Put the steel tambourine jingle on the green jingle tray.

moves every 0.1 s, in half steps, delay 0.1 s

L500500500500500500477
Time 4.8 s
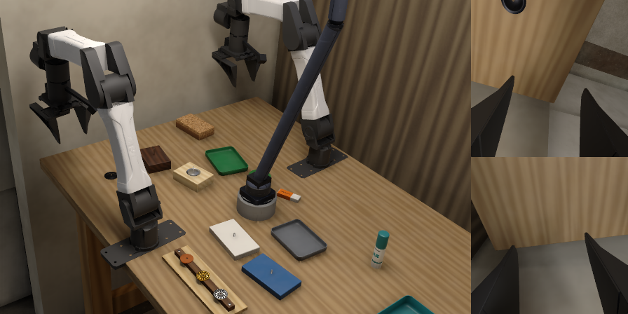C533 R518708685500600500424500435075 L406708588501600500424500435075

L510500500
L524500500
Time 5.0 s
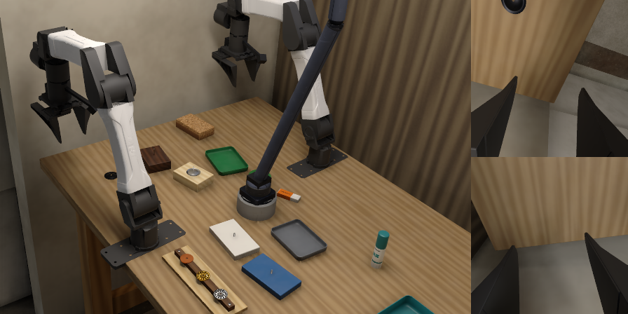C533 R518708685500600500424500435075 L406708588501600500424500435058

L548502500
L572504505500500502500
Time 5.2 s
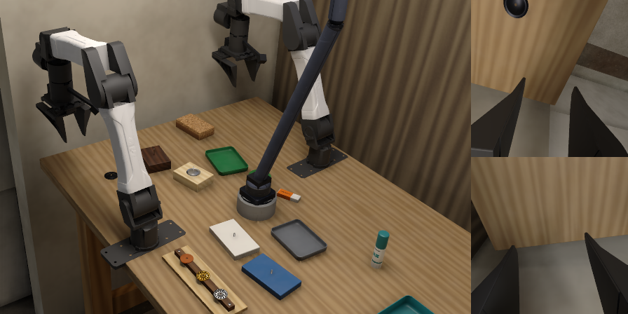C533 R518708685500600500424500435075 L409708588501600500424500435052

L598506505
L614506507
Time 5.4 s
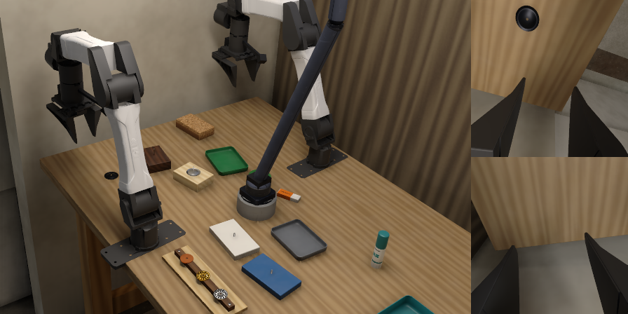C533 R518708685500600500424500435075 L416709588500600500424500435052

L624506503
L628510501
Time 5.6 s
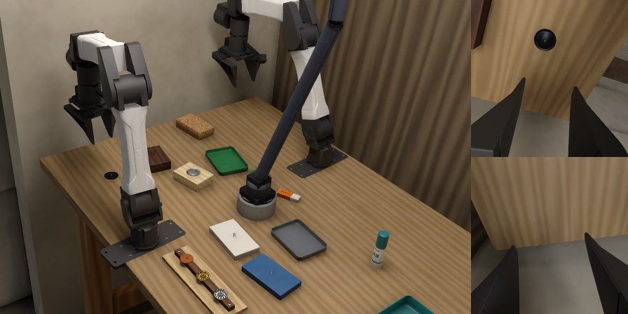C533 R518708685500600500424500435075 L427709589500600500424500435052

L628512499
L628514499
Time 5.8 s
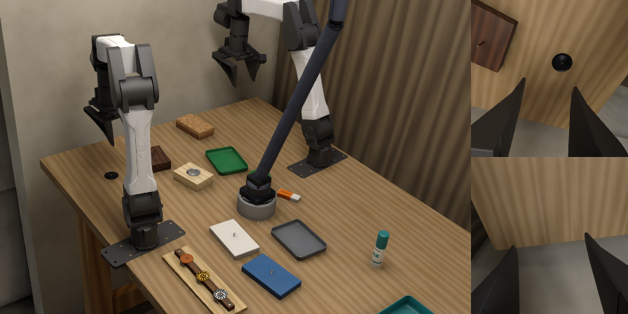C533 R518708685500600500424500435075 L439710589500600500424501435052

L626516499
L626520499
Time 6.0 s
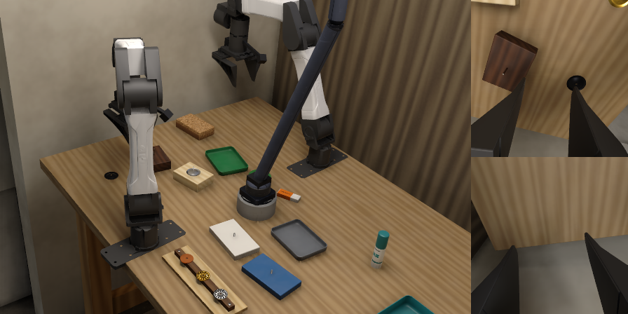C533 R518708685500600500424500435075 L451712589501600500424501435052

L622524499
L614524499
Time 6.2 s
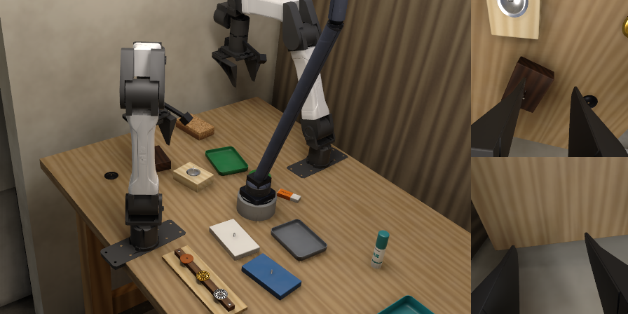C533 R518708685500600500424500435075 L463714589501600500424501435052

L598524499
L580522499
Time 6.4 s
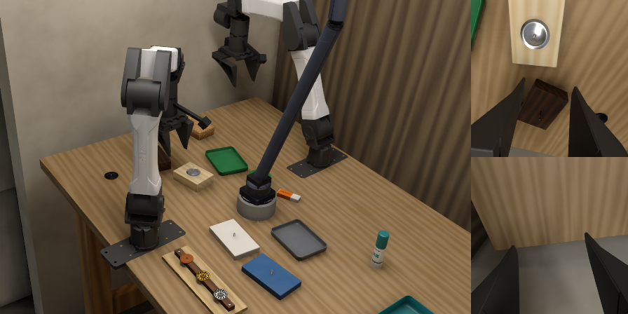C533 R518708685500600500424500435075 L474716589501600500424501435052

L560518499
L542514498
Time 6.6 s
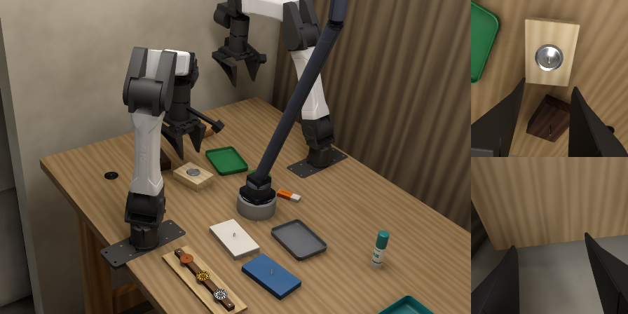C533 R518708685500600500424500435075 L481718589501600500424500435052

L524508500
L510504500
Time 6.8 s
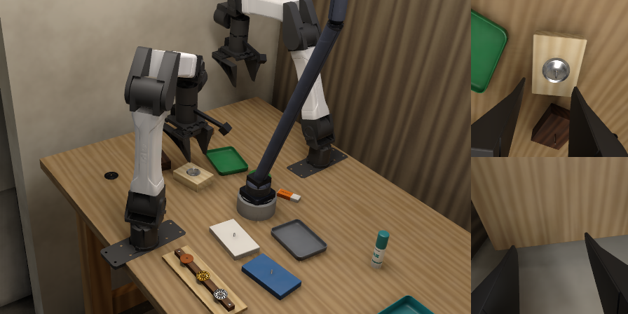C533 R518708685500600500424500435075 L485719589501600500424500435052

hold
hold
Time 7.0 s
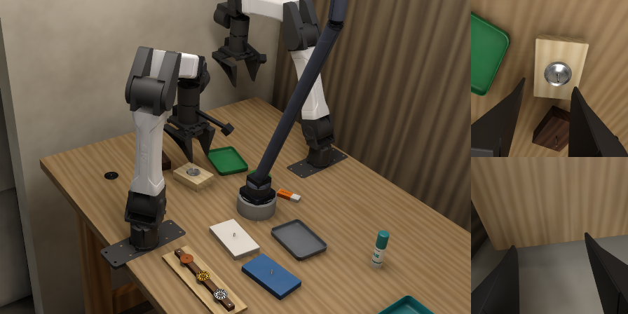C533 R518708685500600500424500435075 L486719589501600500424500435052

L488508498498500502500
L480516496
L480532496496500504500
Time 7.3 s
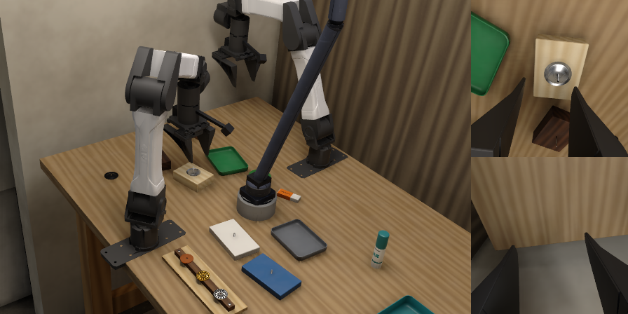C533 R518708685500600500424500435075 L486719589501600499424500435052

L486542498
L494544500
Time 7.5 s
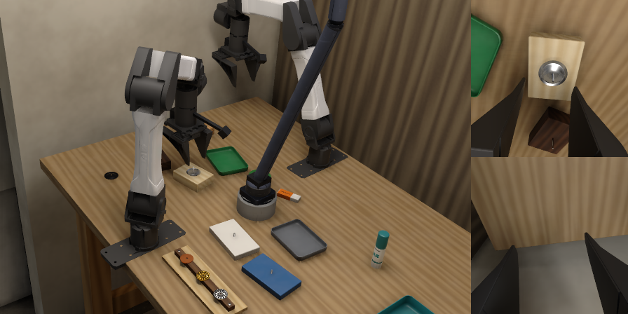C533 R518708685500600500424500435075 L484722588500600498424499435052

L498538500
L498530500
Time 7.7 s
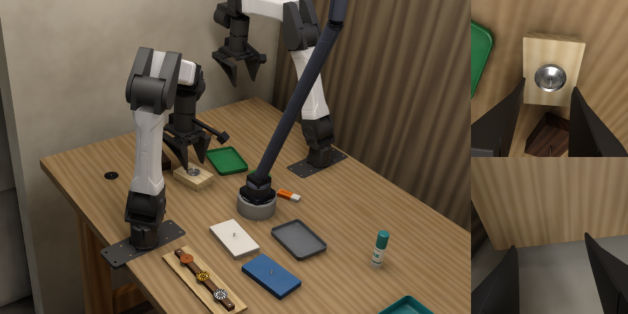C533 R518708685500600500424500435075 L483726588499600497424498435052

L498522498
hold
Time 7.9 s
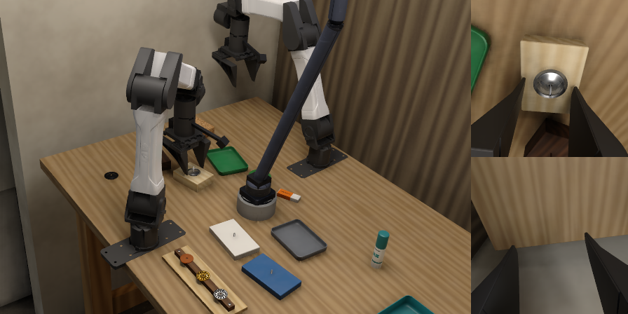C533 R518708685500600500424500435075 L483729588499600497424498435052

L498508500
hold
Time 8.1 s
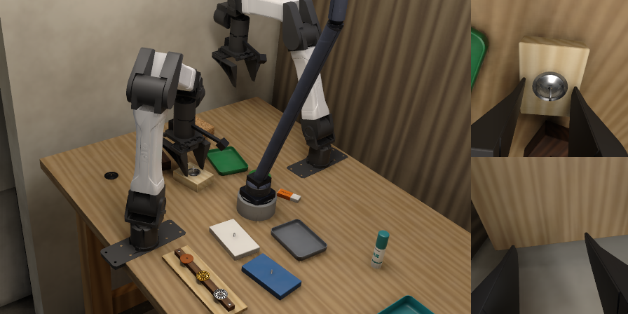C533 R518708685500600500424500435075 L483730588499600498424498435052

hold
L498506500498502502488
hold
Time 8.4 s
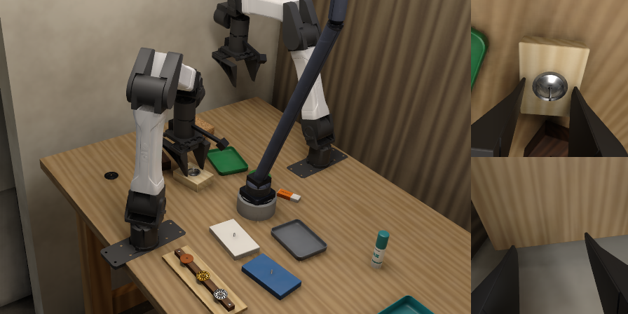C533 R518708685500600500424500435075 L483730588499600498424498435052

L498508502498500502500
hold
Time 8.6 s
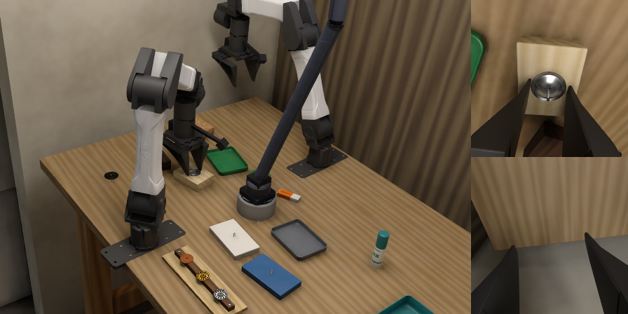C533 R518708685500600500424500435075 L483730588499600496424497435040

hold
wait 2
L498508502500500502496
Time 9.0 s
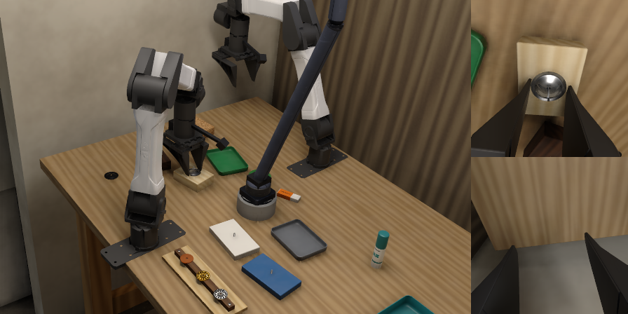C533 R518708685500600500424500435075 L483730588499600496424497435040

hold
hold
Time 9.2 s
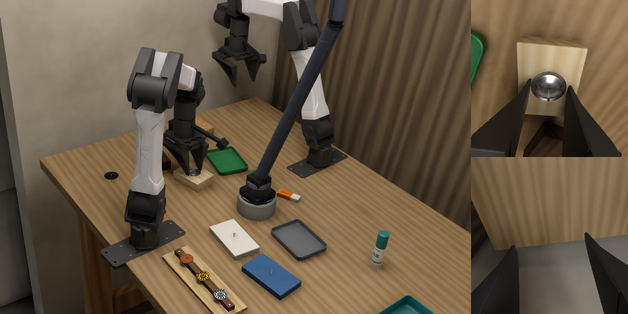C533 R518708685500600500424500435075 L483730588499600496424497435037

hold
L496504502
L496496504
L496488504
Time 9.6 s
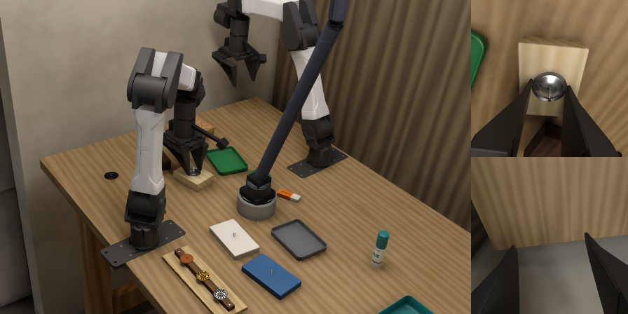C533 R518708685500600500424500435075 L483730588499600496424497435037

L496480504
L496474502
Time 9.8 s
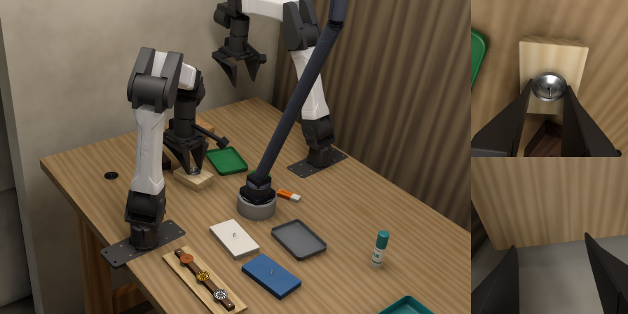C533 R518708685500600500424500435075 L483728588499600496424496435037

L498468502502500502500
L504466508
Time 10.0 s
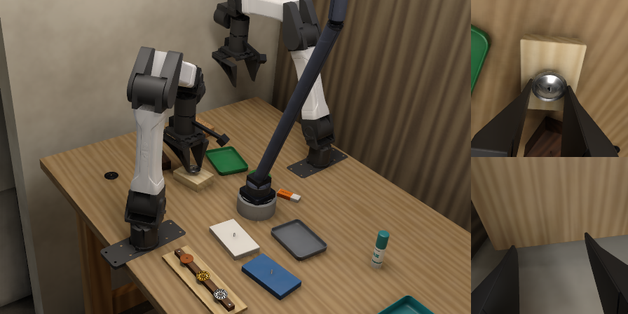C533 R518708685500600500424500435075 L483726588499600496424496435037

L514464518
L532468532
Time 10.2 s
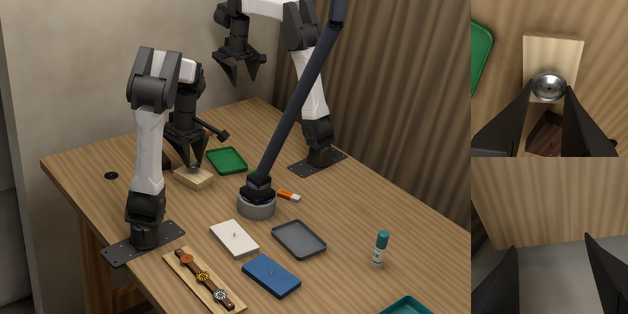C533 R518708685500600500424500435075 L483723588498600496424496435037

L550476550
L563490567
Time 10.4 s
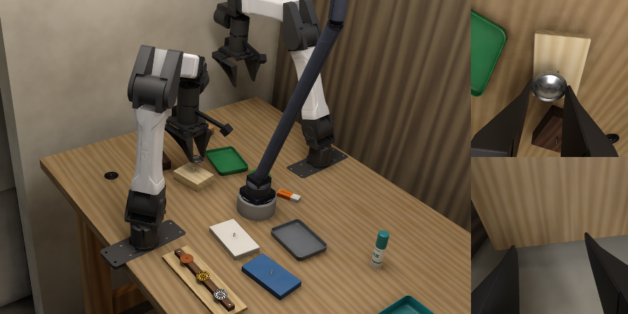C533 R518708685500600500424500435075 L486720591499600496424497435037

L573502575
L571514571
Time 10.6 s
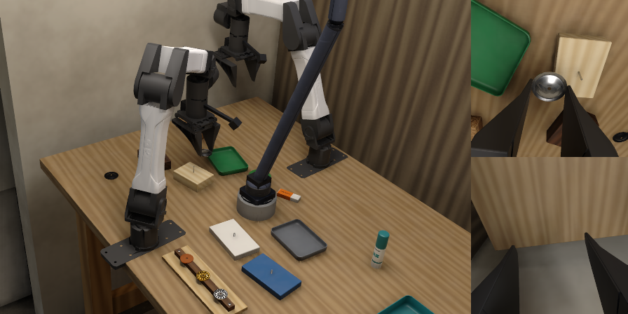C533 R518708685500600500424500435075 L492718597499600496424497435037

L565522565
L556530553
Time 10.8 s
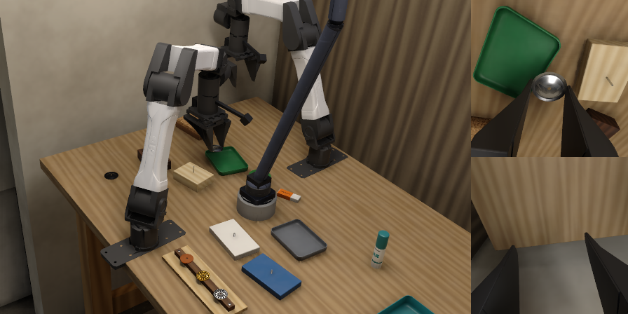C533 R518708685500600500424500435075 L499719604498600496424496435037

L542536540
L524534526
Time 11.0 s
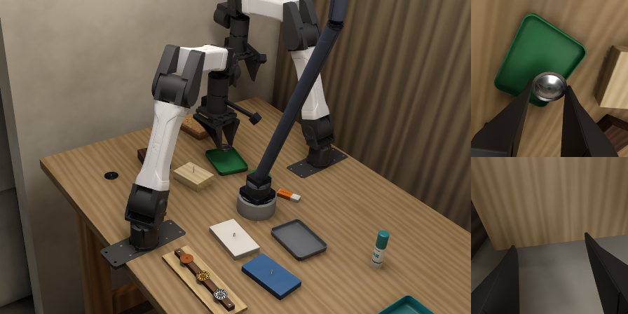C533 R518708685500600500424500435075 L504722609498600496424496435037

L512530514
L504520506
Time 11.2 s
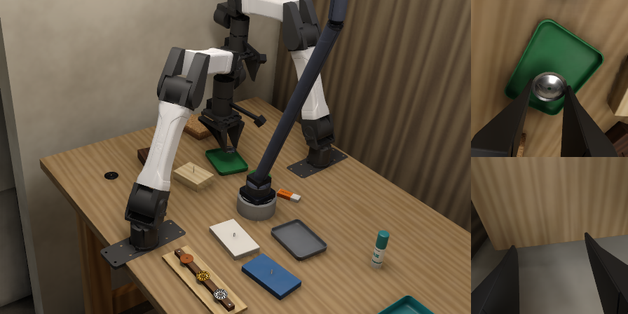C533 R518708685500600500424500435075 L507725612498600496424496435037

L502510504
hold
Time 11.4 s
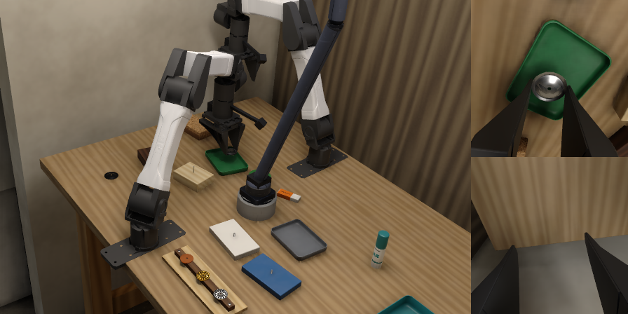C533 R518708685500600500424500435075 L508727613498600496424496435037

hold
hold
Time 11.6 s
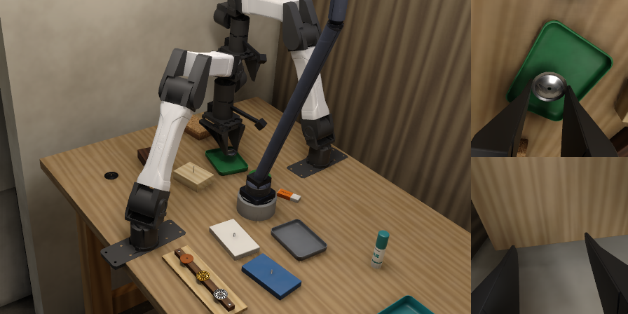C533 R518708685500600500424500435075 L508727613498600496424496435037

L490508500502498498500
L480516498502498496500
L484526496
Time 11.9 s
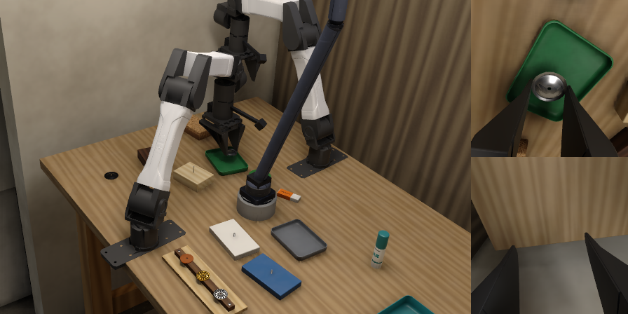C533 R518708685500600500424500435075 L507728613498600497424497435037

L490532498
L496530500
